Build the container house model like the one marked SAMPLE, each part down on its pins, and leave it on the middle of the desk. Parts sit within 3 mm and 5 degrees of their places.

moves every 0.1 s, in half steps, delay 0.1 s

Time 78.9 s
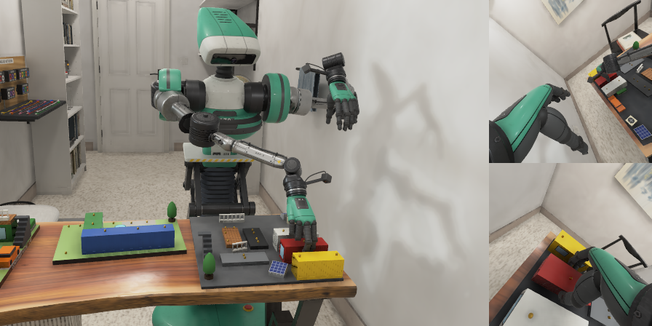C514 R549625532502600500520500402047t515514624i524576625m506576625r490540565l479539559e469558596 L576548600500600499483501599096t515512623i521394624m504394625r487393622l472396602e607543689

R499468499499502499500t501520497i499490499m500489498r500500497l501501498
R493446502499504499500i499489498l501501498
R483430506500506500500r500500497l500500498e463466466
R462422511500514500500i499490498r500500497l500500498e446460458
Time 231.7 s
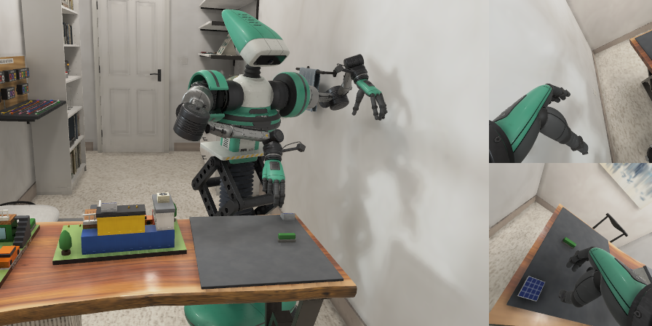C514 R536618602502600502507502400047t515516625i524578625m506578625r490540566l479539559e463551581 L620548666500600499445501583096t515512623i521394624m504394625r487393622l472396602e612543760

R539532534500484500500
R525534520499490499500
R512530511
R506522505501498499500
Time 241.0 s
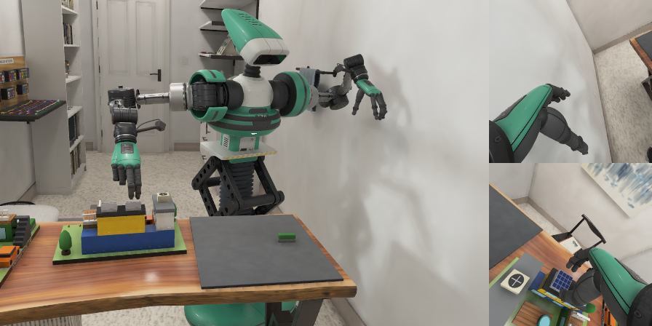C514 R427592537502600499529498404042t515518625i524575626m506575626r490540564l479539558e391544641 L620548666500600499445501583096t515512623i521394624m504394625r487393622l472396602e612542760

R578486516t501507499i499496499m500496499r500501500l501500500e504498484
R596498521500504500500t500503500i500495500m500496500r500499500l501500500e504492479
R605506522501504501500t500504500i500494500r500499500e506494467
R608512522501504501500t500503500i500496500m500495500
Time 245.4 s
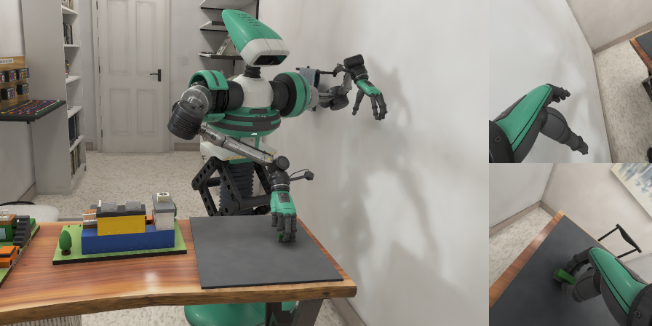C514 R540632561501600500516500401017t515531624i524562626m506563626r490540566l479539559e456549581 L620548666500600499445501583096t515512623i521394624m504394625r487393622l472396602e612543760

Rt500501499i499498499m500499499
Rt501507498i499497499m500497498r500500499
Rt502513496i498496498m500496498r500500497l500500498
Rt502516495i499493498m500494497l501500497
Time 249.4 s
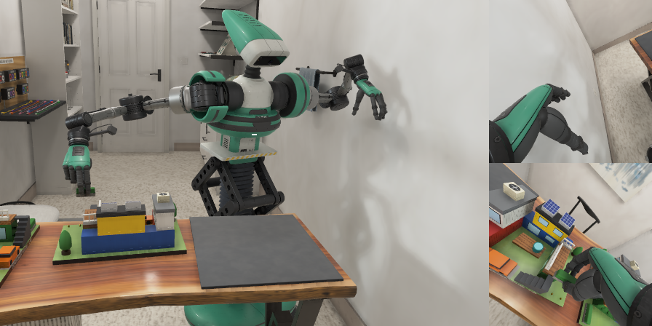C514 R379606567501600500527500404011t515533624i524559625m506559626r490543556l478541551e393555669 L620548666500600499445501583096t515512623i521394624m504394625r487393622l472396602e612543760

R472572507
R485560505e501512487
R492548503e498500490
R496536502e495492490
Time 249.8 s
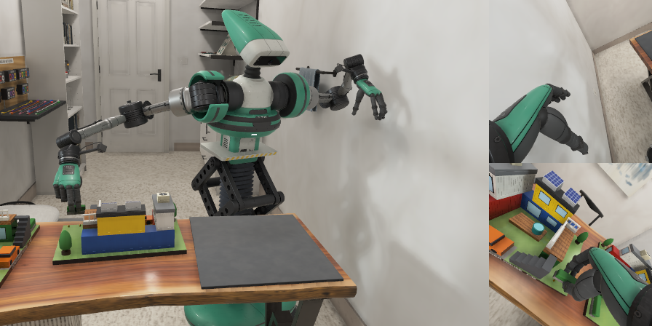C514 R372621568502600500528500404011t515533624i524559625m506559626r490543556l478541551e394560666 L620548666500600499445501583096t515512623i521394624m504394625r487393622l472396602e612543760

R499524501e497494494
R500510500e499496499
hold
R500500500
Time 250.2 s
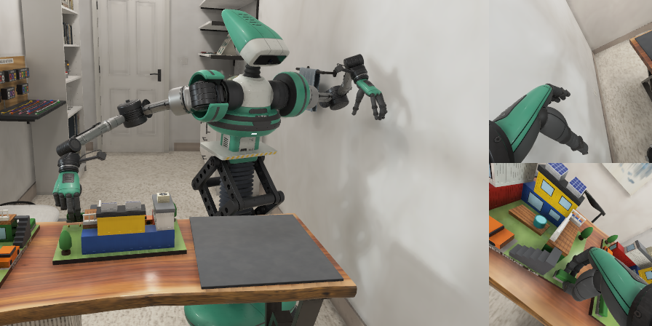C514 R371627568501600500528500404011t515533624i524559625m506559626r490543556l478541551e393558665 L620548666500600499445501583096t515512623i521394624m504394625r487393622l472396602e612543760

hold
hold
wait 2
R499502499497500500500
R497504497496500499500
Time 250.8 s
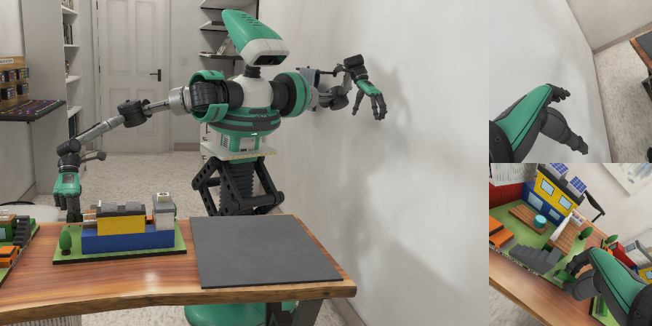C514 R371627568501600500528500404011t515533624i524559625m506559626r490543556l478541551e393558665 L620548666500600499445501583096t515512623i521394624m504394625r487393622l472396602e612543760

R496506496496500496500
R496508493494502495500
R497506494
R499504499
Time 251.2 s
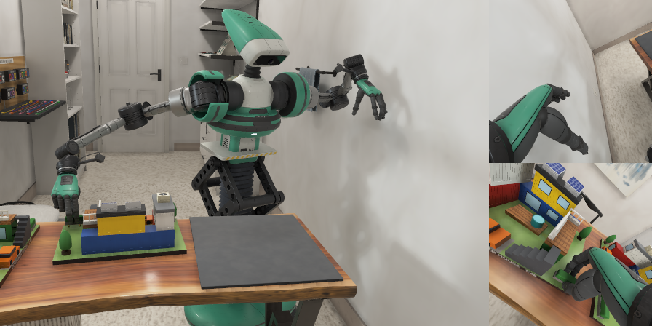C514 R371628567504600496527495404011t515533624i524559625m506559626r490543556l478541551e394561665 L620548666500600499445501583096t515512623i521394624m504394625r487393622l472396602e612543760

R500504500
R500506500
R501508499
R501510499
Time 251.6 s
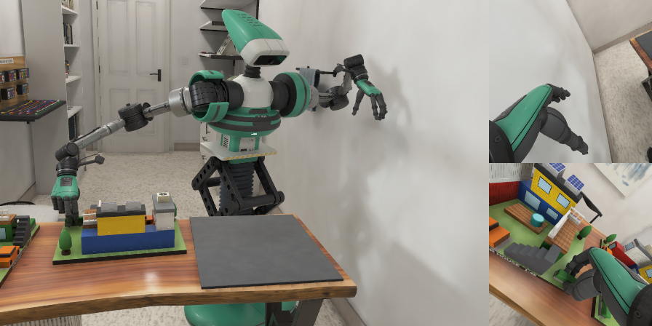C514 R371630567504600496527495404011t515533624i524559625m506559626r490543556l478541551e394562664 L620548666500600499445501583096t515512623i521394624m504394625r487393622l472396602e612543760

R500508500
R500506500
hold
hold
hold
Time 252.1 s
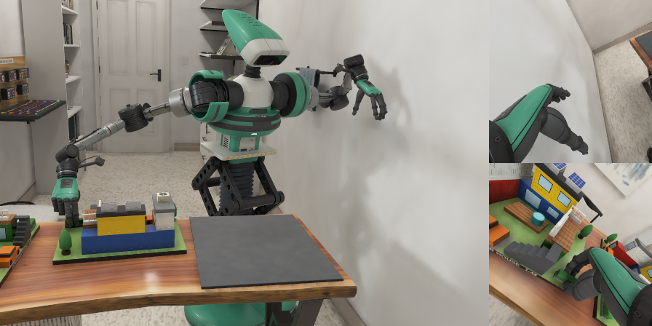C514 R371631567504600496527495404012t515532624i524559626m507559625r490543556l478541551e394563664 L620548666500600499445501583096t515512623i521394624m504394625r487393622l472396602e612543760

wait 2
Rt501508498i499496499m500496498
R499502501t500501500i500499500m500499500
Rt500499500i500501500m500501500
Rt500499500i500502500m500502500
Rt500498500i500502500m500502500
R500496500t500498500i500503500m500503500
R500484500t500497500
R499470499t500499500i500503500m500503500r500498504l500500502
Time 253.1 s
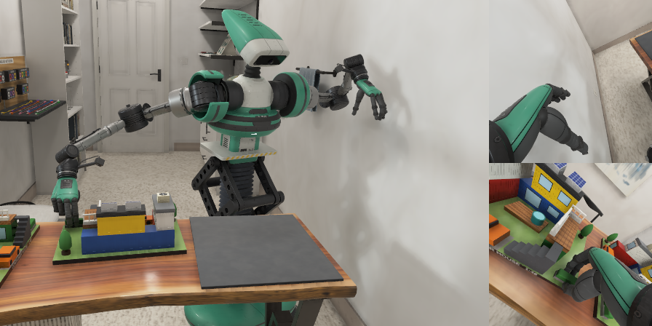C514 R371631567504600496527495404017t515530624i524562626m507562626r490543556l478541551e394562664 L620548666500600499445501583096t515512623i521394624m504394625r487393622l472396602e612543760

R498450496l500499503
R495432490t500499500i499503500m500502500r500498507l501498506
R487416482501500501500t500493500i499507500m500507500r500500504l501498505
R479408472503500503500t500488500i500512500m500512500r500500504l500500503
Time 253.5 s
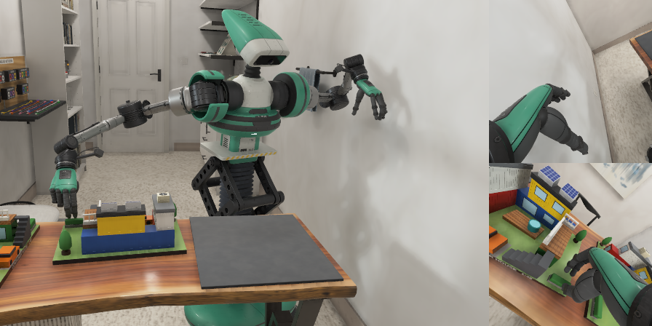C514 R370621566504600496527495404021t515529624i524565626m507565626r490541560l478540554e393558665 L620548666500600499445501583096t515512623i521394624m504394625r487393622l472396602e612543760

R475408466503500503500t500483500i500516500m500517500r500500502l500500502
R475416463503500503500t501482500i500518500m500518500r500500502l500500502
R476426467t501481500i500518499m500518499r500500502
R479436472501500501500t500482500i500518499m500518499
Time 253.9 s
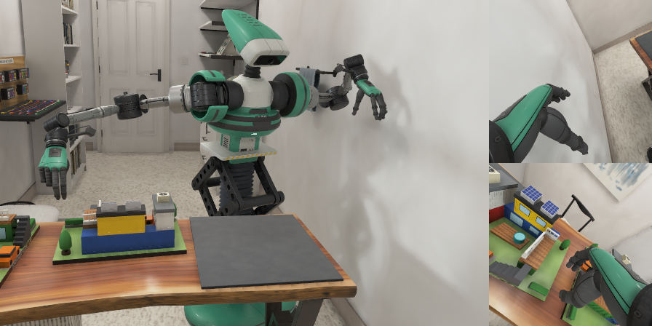C514 R365603560502600498527497404054t515513624i524581626m507582626r490541564l478539558e391550659 L620548666500600499445501583096t515512623i521394624m504394625r487393622l472396602e612543760

R482448478501500501500r500499501
R488458481501500501500r500499501
R491470486501500501500
R494480492
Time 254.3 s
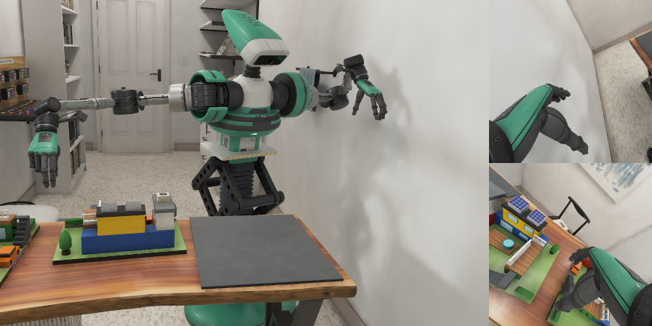C514 R361591555501600499527498404089t515495624i524599625m507599625r490541566l478539559e390546652 L620548666500600499445501583096t515512623i521394624m504394625r487393622l472396602e612543760

R496490496
hold
hold
hold
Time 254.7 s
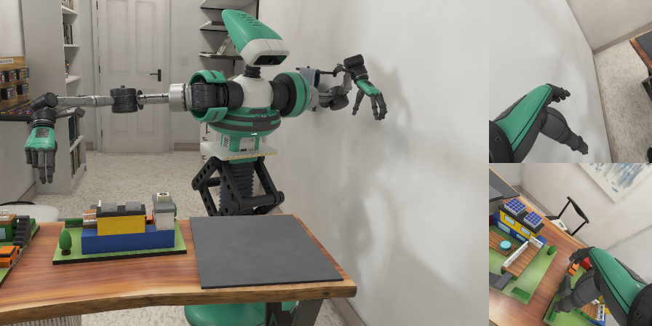C514 R360589553501600499527499404090t515494624i524599625m507600625r490540566l478539559e390545650 L620548666500600499445501583096t515512623i521394624m504394625r487393622l472396602e612543760

hold
hold
hold
hold
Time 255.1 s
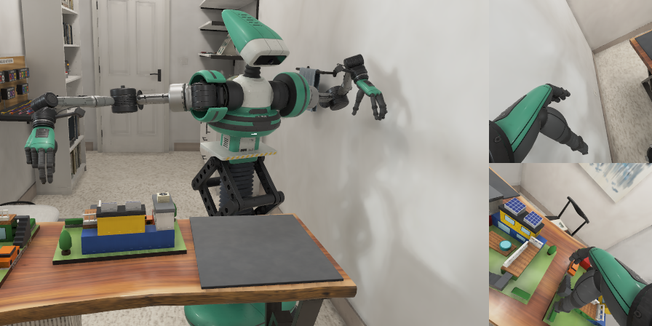C514 R361589553501600499527499404090t515494624i524599625m507600625r490540566l478539559e390545650 L620548666500600499445501583096t515512623i521394624m504394625r487393622l472396602e612543760

hold
hold
hold
hold
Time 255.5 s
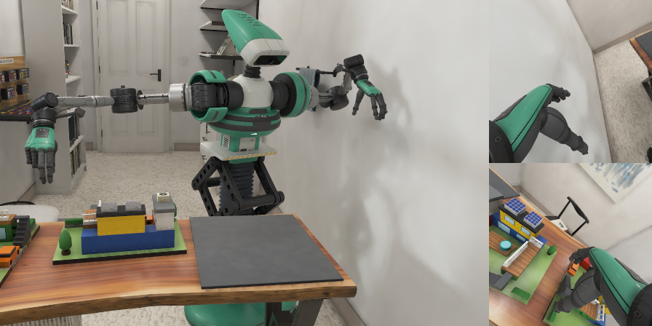C514 R361589553501600499527499404090t515494624i524599625m507600625r490540566l478539559e390545650 L620548666500600499445501583096t515512623i521394624m504394625r487393622l472396602e612543760

done
